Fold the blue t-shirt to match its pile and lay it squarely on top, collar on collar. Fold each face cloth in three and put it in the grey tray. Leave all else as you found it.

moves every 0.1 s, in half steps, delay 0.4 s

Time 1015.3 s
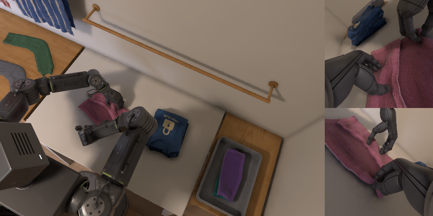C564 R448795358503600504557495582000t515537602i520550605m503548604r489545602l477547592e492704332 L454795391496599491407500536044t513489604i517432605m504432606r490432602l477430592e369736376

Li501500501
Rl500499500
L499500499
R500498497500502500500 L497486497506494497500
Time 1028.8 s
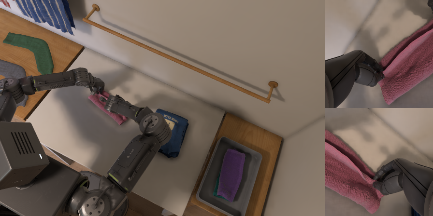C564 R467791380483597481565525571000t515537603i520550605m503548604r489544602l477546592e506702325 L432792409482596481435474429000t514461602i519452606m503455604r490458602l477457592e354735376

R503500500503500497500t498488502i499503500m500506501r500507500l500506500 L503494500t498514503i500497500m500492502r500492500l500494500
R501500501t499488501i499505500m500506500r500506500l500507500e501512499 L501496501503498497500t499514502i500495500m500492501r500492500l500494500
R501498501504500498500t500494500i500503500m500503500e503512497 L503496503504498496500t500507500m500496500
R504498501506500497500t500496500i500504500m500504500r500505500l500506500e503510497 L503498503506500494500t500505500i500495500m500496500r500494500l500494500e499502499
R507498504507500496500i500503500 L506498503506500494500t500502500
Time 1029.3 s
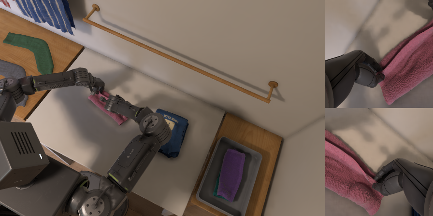C564 R468791380483597481565525571004t513533604i518550605m504550605r489549602l477550592e506702325 L432791409483597482435475428002t514465603i518450606m503452605r490453602l477450592e354735376

R507500504507500493500t500496500i500505500m500505500r500505500l500505500 L507500504506500494500t500504500i500495500m500495500r500495500l500494500
R507498507507500493500 L509496508507500496500
R509498508507500493500t500495500i500505500m500505500r500505500l500505500 L509498508508500494500t500505500i500495500m500495500r500495500l500495500
R511498508507500496500i500503500m500503500r500503500l500503500 L510498507508500494500t500503500i500497500r500497500
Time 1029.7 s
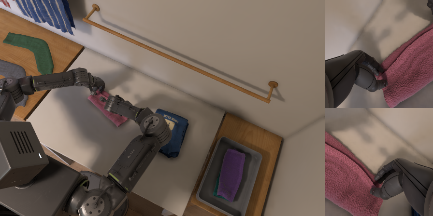C564 R468791381485597483566523572020t512523605i518555605m504555606r489556602l477557592e506703325 L433791410485597484435478428020t513477605i518445606m503445606r490445602l477444592e353734375

R511498508507500496500t500494500i500505500m500505500r500505500l500505500e500508500 L510498507507500493500t500505500i500495500m500495500r500495500l500495500
R511498508506500494500e503514497 L511498508506500494500t500504500
R510500510506500494500e504520496 L512498511506500494500
R512500511506500494500e504520496 L512498511506500494500
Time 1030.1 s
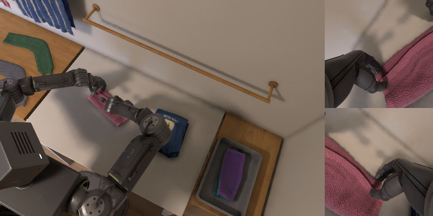C564 R469791382489599487566517573029t512519605i518560605m504561606r489561602l477562592e505704325 L434791411488598487434483427029t512481605i518440606m503439606r490439602l477437592e353735375

R513500512507500496500 L513498512506500494500
R514498514508500494500 L513498512507500496500
R516498512507500493500 L514498514507500496500
R517498514507500493500 L516498515508500494500
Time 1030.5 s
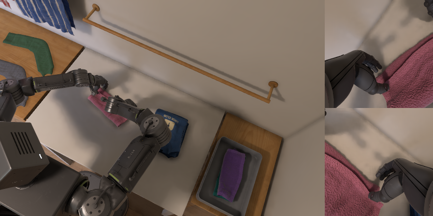C564 R472791384492599491567512573039t512513605i518565605m504565606r489566602l477567592e506705325 L436791413492599491434488426039t512486605i518435606m503435606r490435602l476433592e354736375

R516498515506500494500 L517498514507500493500
R517498517507500496500 L517498517506500494500
R517500517507500496500 L517498517506500494500
R514500514 L514498514
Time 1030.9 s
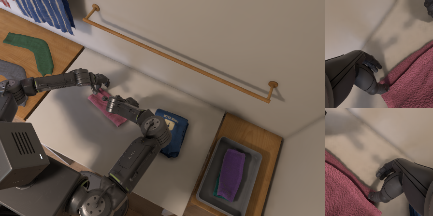C564 R474791387494600494567508574040t512513605i518565605m504566606r489566602l477567592e506707324 L438791416494600494433492426039t512486605i518435606m503435606r490434602l476433592e355737375

R509498508503500497500 L509498508506500497500
hold
hold
L500498497500500500500
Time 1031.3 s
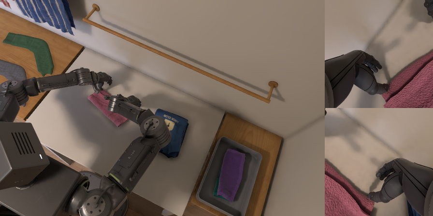C564 R477791390498600498567503574040t512513605i518565605m504566606r489566602l477567592e506708324 L442791420498600498433497426039t512486605i518435606m503435606r490434602l476433592e357738375

hold
R500500497
hold
hold
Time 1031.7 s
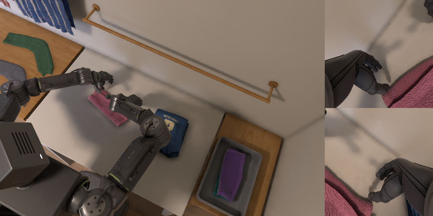C564 R478791392499600499567501574040t512513605i518565605m504566606r489566602l477567592e506708325 L443791421499600500433500426039t512486605i518435606m503435606r490434602l476433592e358738375

R500480494501490499500i500501500l500501500 L494482500503500497500
R500462492506482497500m500501500r500501500e518470490 L490464502506500494500
R500450489506476497500l500501500e522458485 L487450502507500493500e476482505
R500448489507474496500t501499500i500501500l500501500 L486448500507500493500
R498456490504472496500 L486450503507500493500
R497468489504472496500m500501500r500501500l500501500 L484458502507500493500t500501500i500499500m500499500r500499500
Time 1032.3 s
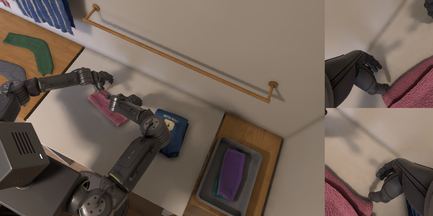C564 R478791391500600499566501575040t512513605i518565605m504566606r489566602l477567592e506707324 L443790421500600500433500426039t512486605i518435606m503435606r490434602l476433592e358738375

R497478489504468498500t500499500 L484460502506498494500
R495484487503466500500i500501500 L483462500506496497500t500501500l500499500
R495488487503462500500 L480462498506494497500
R494492486503462500500l500501500e518484481 L479464493506494497500t500501500i500499500m500499500r500499500l500498500
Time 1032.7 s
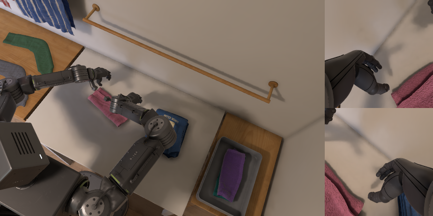C564 R478782390502600503554496584041t513512605i518566605m504566606r489567602l477568592e510700322 L441782422504600504433506426039t512486605i518435606m503435606r490434602l476433592e353735375

R494492486501460501500e518484481 L476466491504494496500
R493492485501460501500t500499500m500501500r500501500 L474466489503494497500t500502500i500498500m500499500r500498500
R491492486501460501500 L473466485503494497500
R491494486501462501500i500501500 L470468482504494498500m500499500l501499500
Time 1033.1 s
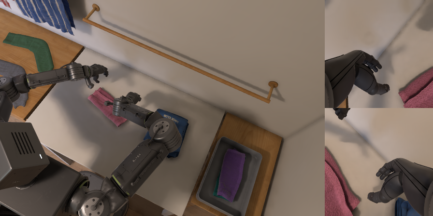C564 R477779389502600506536494593043t513512605i518567605m504567606r489567602l477569592e514698318 L438775422507599508435510425041t512487605i518434606m503434606r490434602l476432592e348733375

R491494486501462501500 L468468478506496497500
R490494485503462500500l500501500 L466468475506496497500t500501500i500499500m500498500r500499500l500499500
R488494483503460500500e517498480 L463468472503494497500
R488494483501460501500t500499500m500501500r500501500e515504481 L463470470503494497500t501502500i500499500r500499500l500499500e462482488
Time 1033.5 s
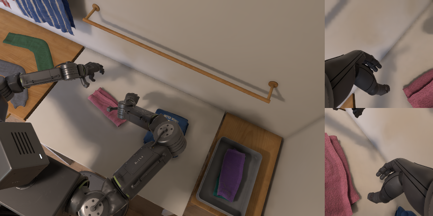C564 R476778386500600507513493599044t513511605i518567605m504568606r489568602l477570592e518695314 L434769421508599511438514423044t512489605i518432606m503433606r490432602l476430592e343731374

R488494483501460501500 L461472468503494497500
R488496483501462501500i500501500 L458474465503494497500i500499500m500499500r500498500l500499500
R485498480503462500500 L457476461503494497500t500501500i500499500
R484496482503462500500t500499500 L455476460506494497500t500501500i500498500m500499500l500499500
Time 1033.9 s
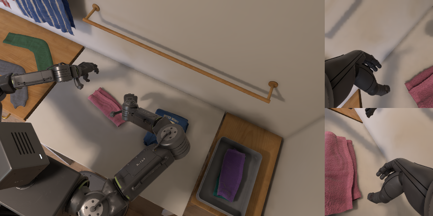C564 R474777384499600508489492599045t513511605i518568605m504568606r489568602l477571592e520694311 L428764417510599514440517421046t512490605i518431606m503431606r489431602l477429592e336729372

R483496481500460500500 L454478459
R481496482500460500500m500501500r501501500l500501500 L451480456504494498500t500501500m500499500r500499500l500499500
R483498481500460500500 L450480454503494497500
R483498481501462501500i500501500r500501500 L448482450504494496500t500502500i500499500m500498500r500499500l500499500
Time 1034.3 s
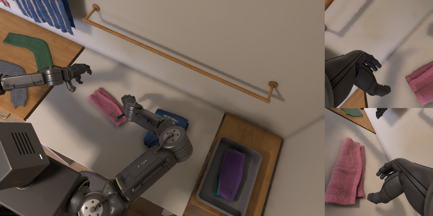C564 R472777382496600508466491594046t513510605i518569605m504569606r489569602l477571592e522692309 L421760412511598516444520420048t513491605i518431606m503430606r489429602l477428592e328725369

R483498481501462501500 L447484449504496496500
R483498481501464501500 L448488450503496497500t500501500
R487498485501474499500 L464492465501496499500l500499499
R493500490 L483496481
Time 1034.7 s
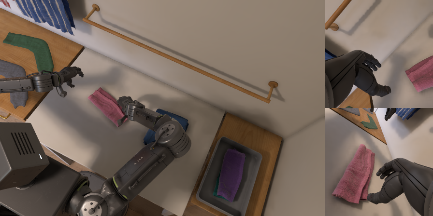C564 R469776379494600508445490583047t513509605i518569605m504569606r490570602l476572592e518686312 L412756405512597520447523418050t513492605i518429606m503429606r489428602l476427592e320721364

R498500496500496500500 Ll500498499
hold
Ll500498499
R500500497
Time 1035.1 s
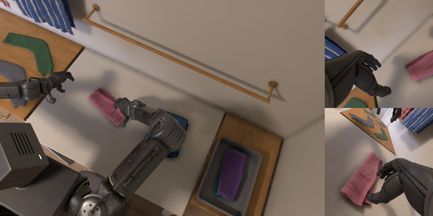C564 R466776376492599508429489569048t513509605i518570605m504570606r489570602l476572592e513680315 L404754397514596522450526418053t513493605i518428606m503428606r489428602l477426592e311715357

R500512494
R500526492500498500500
R501536490
R501540490
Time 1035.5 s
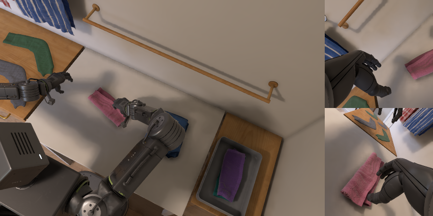C564 R465776376492599507427489568048t513509605i518570605m504570606r489570602l476572592e513680315 L403754396514597522450526417053t513493605i518428606m503428605r489428602l477427592e310714357

R501540490500498500500
R500540489500496500500
R500538489
R498536490
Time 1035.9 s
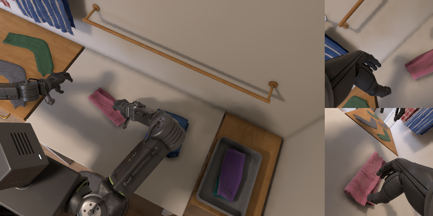C564 R465780375492599507427490567048t513509605i518570605m504570606r489570602l476572592e514684316 L403754396514597522450526417053t513493605i518428606m503428606r489428602l478428593e310714357

R498526493
hold
hold
hold
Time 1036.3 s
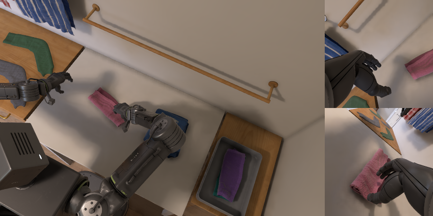C564 R465787374492599507426490566048t513509605i518570605m504570606r489570602l476572592e515690316 L403754396514597522450526417053t513493605i518428606m503428606r489428602l478428593e310714357

hold
R501500499
R501504499
R501510499
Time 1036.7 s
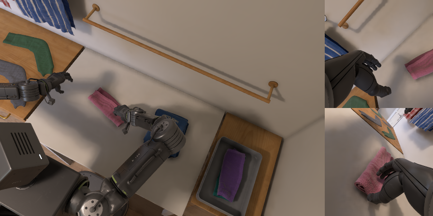C564 R465790373492599507426490566048t513509605i518570605m504570606r489570602l476572592e516694316 L403754396514597522450526417053t513493605i518428606m503428605r489428602l478428593e310714357

R500512497500498500500
R500512497
R501512496
R500512497
R501512499
R501510499
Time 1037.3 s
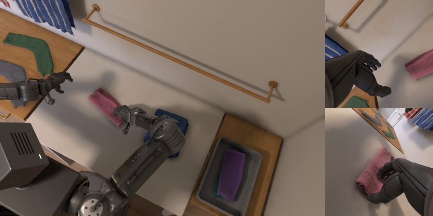C564 R465792373492599507425490566048t513509605i518570605m504570606r489570602l476572592e516695316 L403754396514597522450526417053t513493605i518428606m503428606r489428602l478428593e310714357

hold
hold
hold
hold
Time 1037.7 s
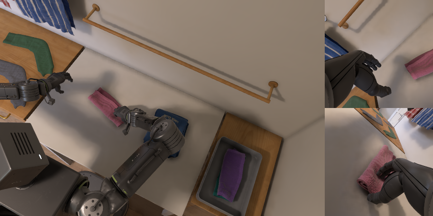C564 R465794373492599507425490565048t513509605i518570605m504570606r489570602l476572592e516697317 L403754396514597522450526417053t513493605i518428606m503428605r489428602l478428593e310714357

R500502497
R500504497
hold
Rm499500500
R500504497500500500500
hold
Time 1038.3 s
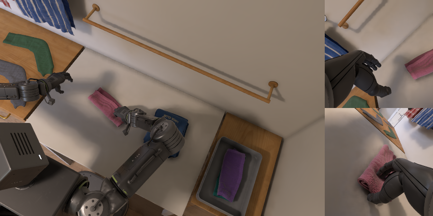C564 R465795373492599507425489565048t513509605i518570605m504570605r489570602l476572592e516698317 L403754396514597522450526417053t513493605i518428606m503428606r489428602l478428593e310714357

hold
Rt500503500i500498500m500499500r500495500l500495500
R500504500t501510499i500495500m500497500r500494500l500494500
R499504501t501520497i500489499m500494499
Rt502528492i500483497m500491498r500495500l500496500
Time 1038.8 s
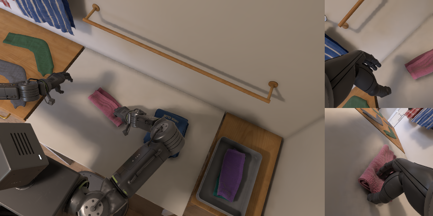C564 R465795373492599507425489565048t513509605i518570605m503570605r489570602l476572592e516698316 L403754396514597522450526417053t513493605i518428606m503428606r489428602l478428593e310714357

R499504499i500484498m500490499r500494500l500495500
R499504499t500507498i500490499r500493500l501493500
R499502499t500499502i500495500
R499504499t499491504i500501500m500500501r501500500l501500500
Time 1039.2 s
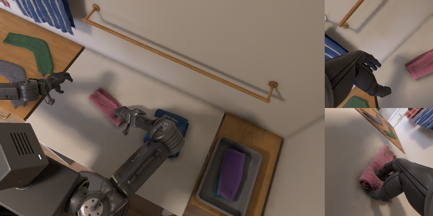C564 R465795374492599507425489565029t513523603i518564605m503566604r489565602l476566592e516699317 L403754396514597522450526417053t513493605i518428606m503428606r489428602l478428593e310715357

R499504499t499486504i500504501m500502501r500503500l500503500
R499504499t499485503i500505501m500503501l500504500
R497504500t500490502i500504502m500501502r500501500l500501500
R496504502t500496501i500504501
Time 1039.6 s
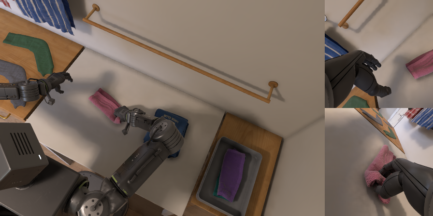C564 R464795374492599507425489565011t513533601i518556604m503559604r489558602l477559592e515699317 L403754396514597522450526417053t513493605i518428606m503428606r489428602l478428593e310715357

Rt500502500i500502501m500502501r500497500l500496500
R497504503t501509498i500498499m500501500r500494500l500494500
R496504502t501517496i500494499m500498500
Rt502524492i500490497m500496499l500497500
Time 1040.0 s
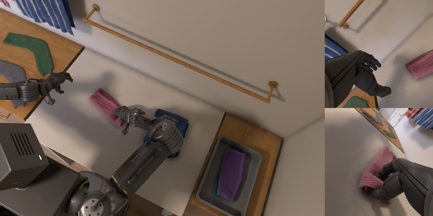C564 R464795374492599507425489565027t513518605i517557605m503559605r490560602l477562592e515699317 L403754396514597522450526417053t513493605i518428606m503428606r489428602l478428593e310714357

R497502500t503525489i500487496m500495499l500498500
R497504500t503520491i500487496m500495499r500498500l500497500
Ri499486496m500494499r500498500
R497504500t502519491r500498500l500497500
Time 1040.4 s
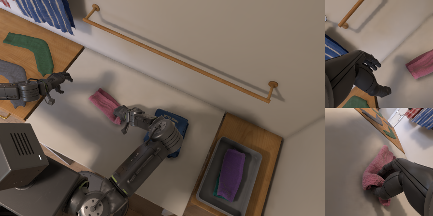C564 R463795375492599507425489565017t513526603i517555604m503557604r490555602l477557592e514699318 L403754396514597522450526417053t513493605i518428606m503428606r489428602l478428593e310715357

Rt503520490i499485495m500494499r500497500l500497500
R499504501t503521489m501493498r500497500
R496504502i500484494r500497500l500498500
hold
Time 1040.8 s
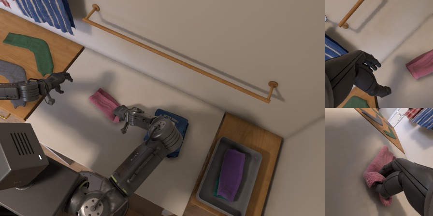C564 R463795375492599507425489565005t513535601i517553604m503554604r490553602l477554592e514699318 L403754396514597522450526417053t513493605i518428606m503428606r489428602l478428593e310714357

R496502502t503522489
Rm500494498
R496504502m500493498r500499500
Rt502522488i499483494r500498500l500499500
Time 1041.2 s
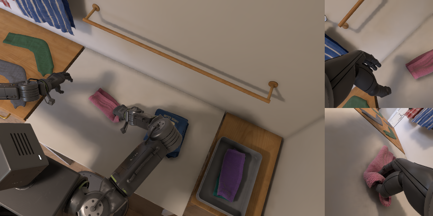C564 R462795376492599507425489565005t514535602i518552605m504553604r490550602l477551592e513699319 L403754396514597522450526417053t513493605i518428606m503428606r489428602l478428593e310715357

R497504500
hold
Rt502523488m500493498l500499500
R499502499i498483493
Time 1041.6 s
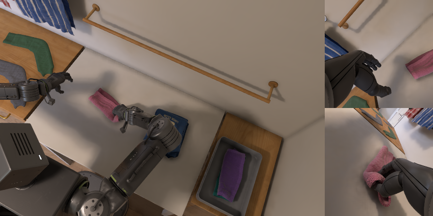C564 R462795376492599507425489565004t514535602i518553605m504552604r490549602l477550592e513698319 L403754396514597522450526417053t513493605i518428606m503428605r489428602l478428593e310715357

hold
R499504499m500493497
Rr500499500
Ri500482493
Rr500499500
hold
Rt503524487
hold
R499494499501500501500
R497484500503500503500
R494474503504500504500
R494466503504502504500m500492497
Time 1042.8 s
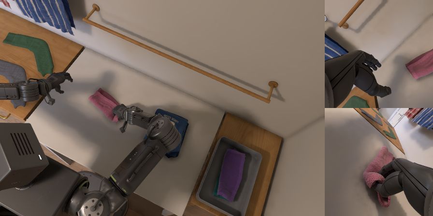C564 R462795376492599507425489565004t514535602i518552605m503552604r490548602l477549592e513698319 L403754396514597522450526417053t513493605i518428606m503428605r489428602l478428593e310715357

R494462503506502506500
R494460503504502507500l500499500
R494458503504500507500m501492497r500498500
R494458503504500507500
